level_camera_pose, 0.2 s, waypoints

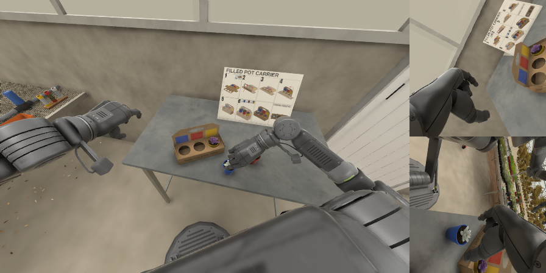R 124 483 285, -30 89 34, -76 0 -66, 58, tips 15 -4 125, 15 95 127, 6 44 74, -10 40 66, -21 39 59. L -239 312 315, -12 84 53, -54 39 -74, 42, tips 15 -8 125, 15 -85 125, 6 -44 74, -10 -40 66, -21 -39 60. Base. Head -19 49. Camera 597, 0 76 65, 100 0 0
R531621321470589534424500434058t500500500i500500500m500500500r500500500l500500500 L440578329488584553446539426042t500500500i500500500m500500500r500500500l500500500 B500500500 E500500

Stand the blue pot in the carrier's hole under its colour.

R530627323470589534424500434054t500502500i500503499 Lm500500499
